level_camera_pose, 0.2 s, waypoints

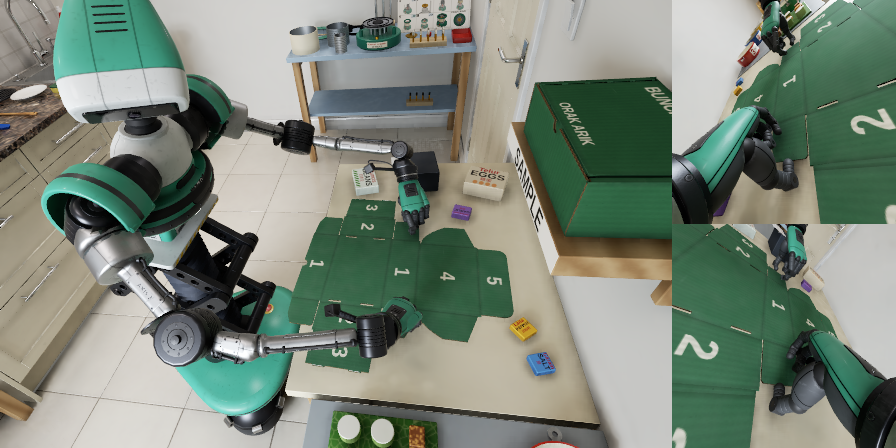R 50 782 460, 7 99 11, 53 -13 84, 27, tips 16 17 108, 16 75 107, 6 44 74, -10 40 66, -21 39 60. L 123 782 783, 3 99 -12, -12 13 98, 26, tips 16 -18 107, 16 -74 107, 6 -43 74, -10 -40 66, -21 -39 59. Base. Camera 784, -8 69 72, 99 11 0
R512695365507599511553487584027t500500500i500500500m500500500r500500500l500500500 L531695446503599488488513598026t500500500i500500500m500500500r500500500l500500500 B500500500

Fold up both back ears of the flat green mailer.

R512694366510598515553482583024t500502498l501500500 L530695445503598482488518598025t501498498m500500501r500499500l500500501
